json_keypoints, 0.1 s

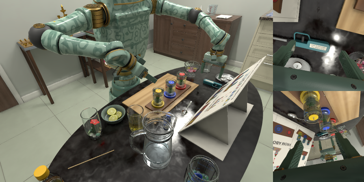R 468 -248 943, 23 68 -70, -94 33 1, 71. L 606 167 825, 0 0 -100, -100 1 0, 96. Base. Camera 863 -719 1300, -58 57 -58, 72 69 -5
{"right": {"points": [439.9, -328.7, 1027.1, 510.8, -262.7, 942.9, 425.2, -232.3, 943.7]}, "left": {"points": [605.5, 167.0, 944.8, 547.5, 167.2, 824.8, 663.5, 166.1, 824.8]}, "base": [0.0, 0.0, 0.000]}

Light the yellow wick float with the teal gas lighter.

{"right": {"points": [440.0, -328.8, 1026.7, 510.8, -262.3, 942.9, 425.1, -232.1, 943.6]}, "left": {"points": [609.9, 172.2, 931.4, 552.9, 172.4, 810.9, 668.8, 171.5, 811.8]}}
